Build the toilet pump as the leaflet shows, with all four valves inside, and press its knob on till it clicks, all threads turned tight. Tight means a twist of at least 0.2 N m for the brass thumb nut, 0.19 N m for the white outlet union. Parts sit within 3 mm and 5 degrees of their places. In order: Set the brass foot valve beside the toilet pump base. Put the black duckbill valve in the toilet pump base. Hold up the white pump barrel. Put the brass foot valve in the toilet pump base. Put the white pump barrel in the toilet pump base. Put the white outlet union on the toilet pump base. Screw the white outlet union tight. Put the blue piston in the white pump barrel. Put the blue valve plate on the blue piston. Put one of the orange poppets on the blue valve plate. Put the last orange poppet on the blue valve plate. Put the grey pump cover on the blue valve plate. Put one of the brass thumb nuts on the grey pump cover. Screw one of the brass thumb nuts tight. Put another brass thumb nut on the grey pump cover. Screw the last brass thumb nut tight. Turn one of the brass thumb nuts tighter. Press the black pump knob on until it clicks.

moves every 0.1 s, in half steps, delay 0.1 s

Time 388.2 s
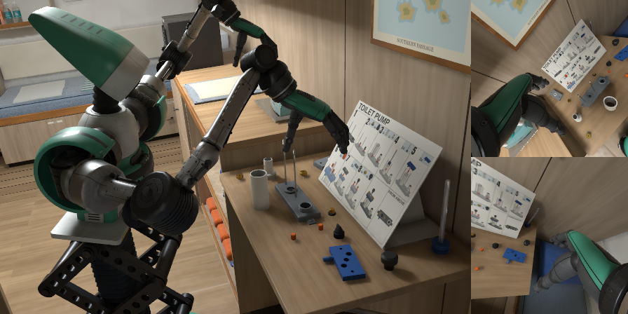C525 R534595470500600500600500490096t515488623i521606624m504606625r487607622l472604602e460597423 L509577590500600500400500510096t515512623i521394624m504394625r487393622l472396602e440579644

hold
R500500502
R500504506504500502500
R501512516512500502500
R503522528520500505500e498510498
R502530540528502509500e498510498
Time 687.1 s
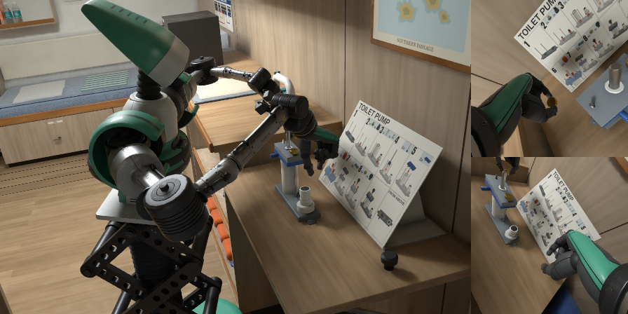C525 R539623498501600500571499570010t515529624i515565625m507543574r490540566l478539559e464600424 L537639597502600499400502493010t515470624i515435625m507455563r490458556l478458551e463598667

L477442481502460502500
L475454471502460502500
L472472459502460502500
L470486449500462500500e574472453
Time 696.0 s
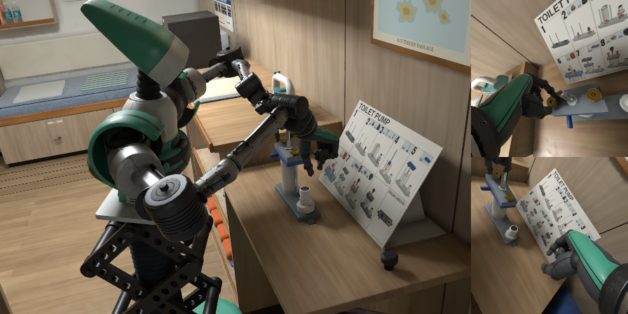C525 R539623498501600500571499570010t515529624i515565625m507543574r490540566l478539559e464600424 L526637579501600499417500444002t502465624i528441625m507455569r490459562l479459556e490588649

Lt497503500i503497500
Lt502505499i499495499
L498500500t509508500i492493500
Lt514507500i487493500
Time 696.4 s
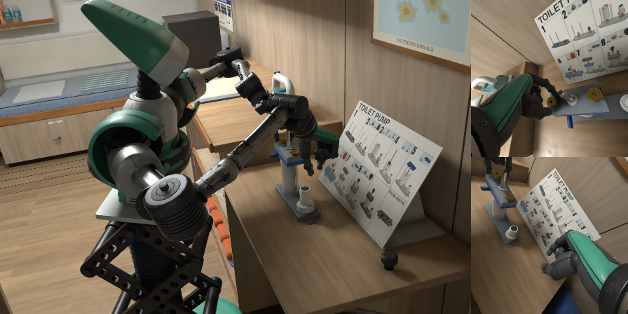C525 R539623498501600500571499570010t515529624i515565625m507543574r490540566l478539559e464600424 L526637579501600499417500444009t503469624i528435625m507455569r490459562l479459556e489589649

L500500500t513504500i488496500
Lt508498499i492502499
Lt503492498i497509498
Lt501488498i500513498
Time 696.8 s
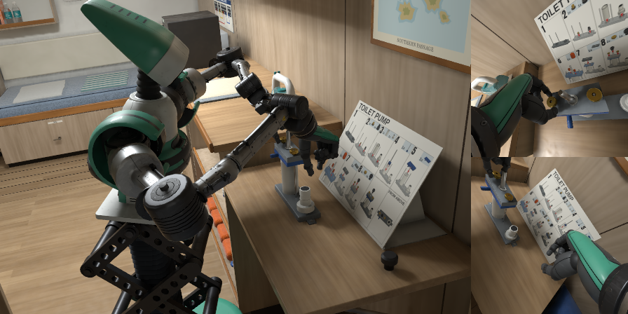C525 R539623498501600500571499570010t515529624i515565625m507543574r490540566l478539559e464600424 L526638579501600499417500444012t515471623i515434624m507455569r490459562l479459556e489589649

Lt499489498i502512498
Lt498489498
Li503511497
Lt497488497i504511496
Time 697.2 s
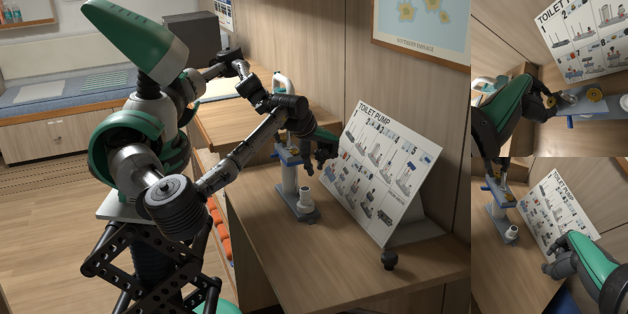C525 R539623498501600500571499570010t515529624i515565625m507543574r490540566l478539559e464600424 L526637579501600499417500444010t514470624i516435625m507455569r490459562l479459556e489589649

Lt497488497i505512496
Lt496487498i504512497
Lt497486498i503513497
Lt499486498i502513497
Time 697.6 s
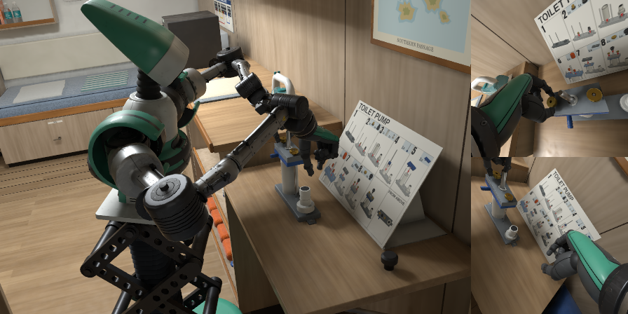C525 R539623498501600500571499570010t515529624i515565625m507543574r490540566l478539559e464600424 L526637579501600499417500444007t507468624i523437625m507455569r490459562l479459556e489589649

Lt501486498i501513497
Lt497497500i503503500
Lt496500500i504500500
Lt496502499i504498499
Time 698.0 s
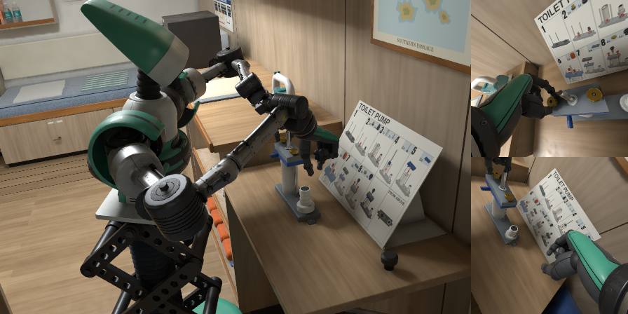C525 R539623498501600500571499570010t515529624i515565625m507543574r490540566l478539559e464600424 L526637579501600499417500444003t502465624i529440625m507455569r490459562l479459556e489589649

Lt499504499i500496499
Lt505507500i494493500
Lt512508500i488493500
Lt514506500i486495500
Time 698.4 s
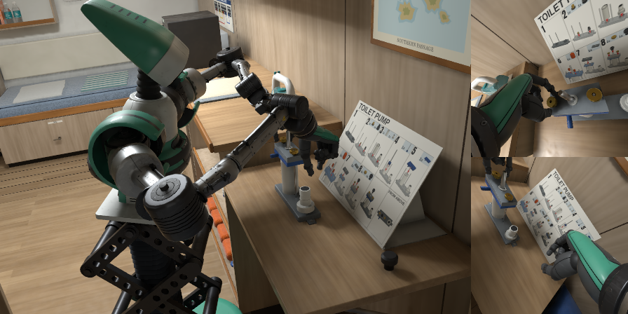C525 R539623498501600500571499570010t515529624i515565625m507543574r490540566l478539559e464600424 L526638579501600499417500444010t503470624i527434625m507455569r490459562l479459556e489589649

Lt511501500i491500500
Lt506494499i496506499
Lt502488498i500512498
Lt501488498i501512498
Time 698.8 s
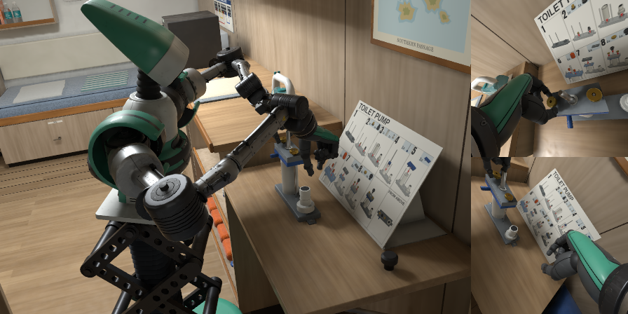C525 R539623498501600500571499570010t515529624i515565625m507543574r490540566l478539559e464600424 L526638579501600499417500444012t515471624i516434625m507455569r490459562l479459556e489589649

Lt498489498
Li503511497
Lt497489497
Lt496488497i504512496
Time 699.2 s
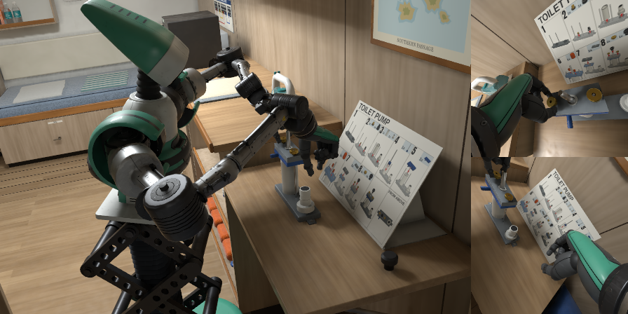C525 R539623498501600500571499570010t515529624i515565625m507543574r490540566l478539559e464600424 L526637579501600499417500444010t513470624i517436625m507455569r490459562l479459556e489589649

Lt496487498i504512497
Lt497486498i505512497
Lt498486498i504513497
Lt500486498i502513497
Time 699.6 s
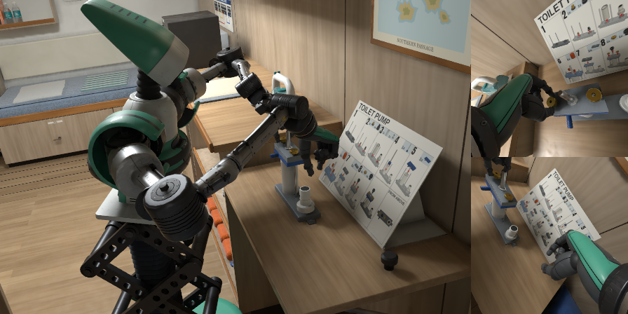C525 R539623498501600500571499570010t515529624i515565625m507543574r490540566l478539559e464600424 L526637579501600499417500444006t507467624i524438625m507455569r490459562l479459556e489589649

hold
Lt496499500i502501500
Lt495502500i504498500
Lt497503500i503497500
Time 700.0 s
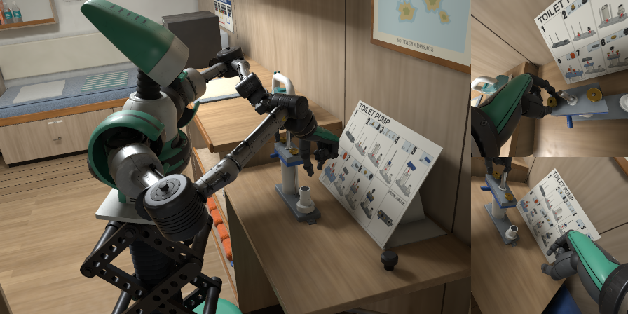C525 R539623498501600500571499570010t515529624i515565625m507543574r490540566l478539559e464600424 L526637579501600499417500444003t500465624i529440625m507455569r490459562l479459556e489589649

Lt503506499i497494499
Lt510508500i490493500
Lt514507500i486493500
Lt512504500i489497500
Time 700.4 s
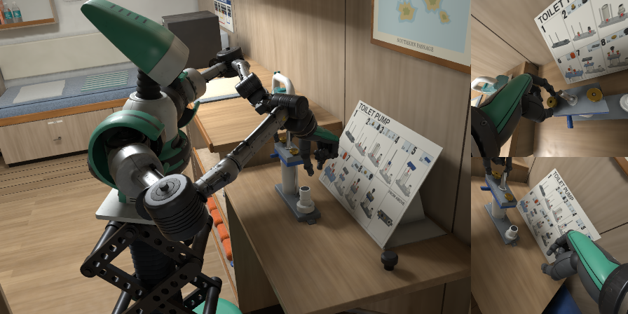C525 R539623498501600500571499570010t515529624i515565625m507543574r490540566l478539559e464600424 L526638579501600499417500444012t506471624i524433625m507455569r490459562l479459556e489589649

Lt507497499i494503499
Lt503490498i498510498
Lt502487498i501513498
Lt499489498
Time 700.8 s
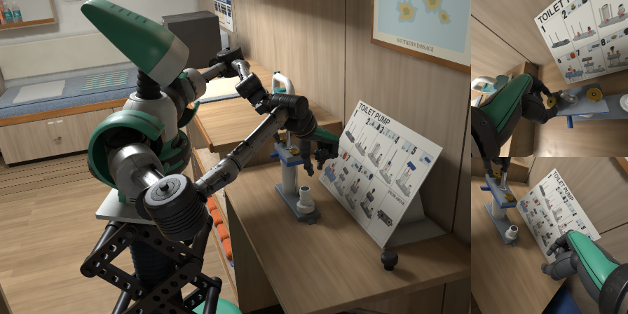C525 R539623498501600500571499570010t515529624i515565625m507543574r490540566l478539559e464600424 L526638579501600499417500444011t515470624i515435625m507455569r490459562l479459556e489589649

Lt498489497i503511497
Lt497489497i503511497
Lt497488497i504512496
Lt497487498i504512497
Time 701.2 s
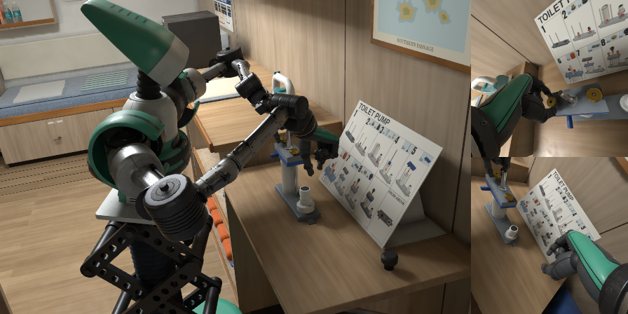C525 R539623498501600500571499570010t515529624i515565625m507543574r490540566l478539559e464600424 L526637579501600499417500444010t511470624i518436625m507455569r490459562l479459556e489589649

Lt497487498i504512497
Lt498486498i503513497
Lt500486498i502513497
Lt501487498i500513497
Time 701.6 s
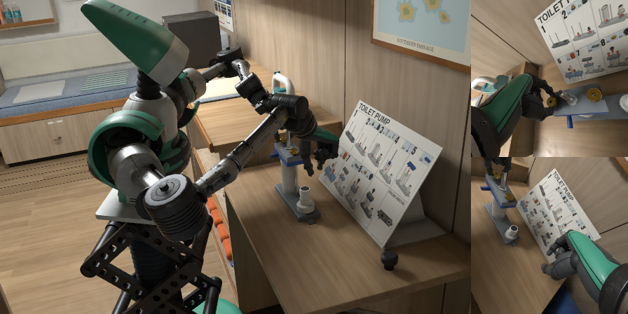C525 R539623498501600500571499570010t515529624i515565625m507543574r490540566l478539559e464600424 L526637579501600499417500444004t504466624i526439625m507455569r490459562l479459556e489589649

Lt497498500i503502500
Lt495501499i504499499
Lt496502499i504498499
Lt500505500i499495500
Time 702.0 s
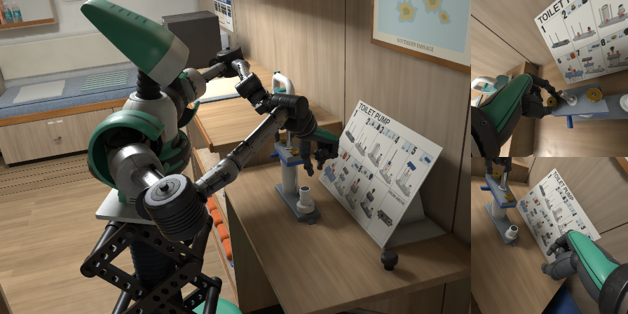C525 R539623498501600500571499570010t515529624i515565625m507543574r490540566l478539559e464600424 L526637579501600499417500444004t499466624i530439625m507455569r490459562l479459556e489589649

Lt507507500i493493500
Lt513508500i487493500
Lt514506500i487495500
Lt510500500i492501500
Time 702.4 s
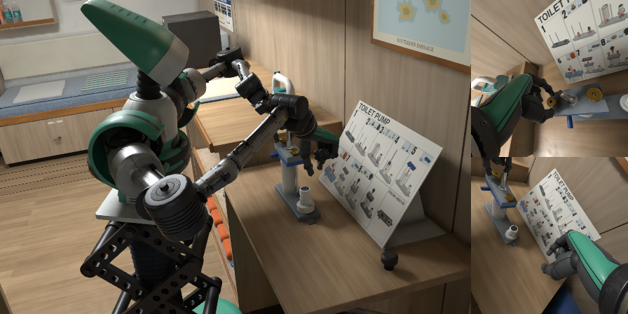C525 R539623498501600500571499570010t515529624i515565625m507543574r490540566l478539559e464600424 L526637579501600499417500444015t511474624i519431625m507455569r490459562l479459556e489589649

Lt505493499i497508499
Lt502487498i500513498
Lt498488497i501512497
Li502511497
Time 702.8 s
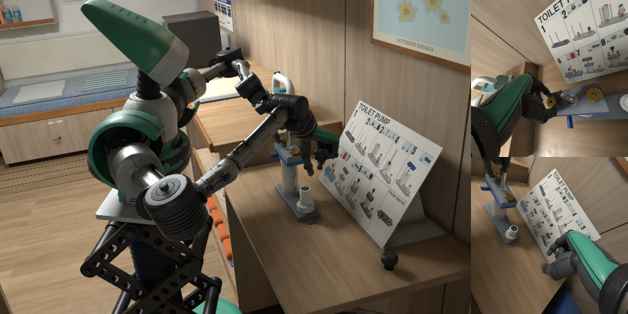C525 R539623498501600500571499570010t515529624i515565625m507543574r490540566l478539559e464600424 L526637579501600499417500444010t514470624i515435625m507455569r490459562l479459556e489589649

Li504511497
Lt497489498
Lt497488498i505512497
Lt496487498i504512497
Lt497486498i504513497
